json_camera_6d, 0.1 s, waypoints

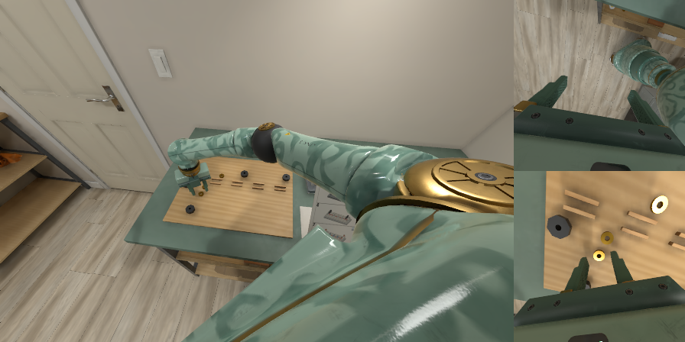R -230 77 688, -1 66 75, 92 -29 27, 41. L -417 185 196, 0 66 75, 99 9 -9, 110. Base. Head -37 49. Camera 1466, 0 -66 -75
{"right": {"position": [-0.230, 0.077, 0.688], "rotation": [-0.392, -0.692, 0.606, 0.920, -0.289, 0.265], "gripper": 0.041}, "left": {"position": [-0.417, 0.185, 0.196], "rotation": [0.126, -0.746, 0.654, 0.992, 0.092, -0.086], "gripper": 0.110}, "base": [0.000, 0.000, 0.000], "head": [-0.648, 0.849]}

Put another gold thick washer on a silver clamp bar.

{"right": {"position": [-0.229, 0.088, 0.701], "rotation": [-0.391, -0.693, 0.606, 0.920, -0.289, 0.264], "gripper": 0.041}, "left": {"position": [-0.417, 0.185, 0.196], "rotation": [0.126, -0.746, 0.654, 0.992, 0.092, -0.086], "gripper": 0.110}, "base": [0.000, 0.000, 0.000], "head": [-0.635, 0.850]}
